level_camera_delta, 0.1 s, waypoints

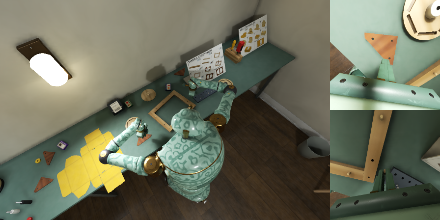R 148 1157 816, 0 100 0, 25 0 97, 6. L -272 1144 446, 0 100 -1, 26 1 97, 0. Base. Camera 1999, -8 86 51, 100 9 0

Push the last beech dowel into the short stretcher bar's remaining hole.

R462507477500501501494 L500500500500499500500 B500500500
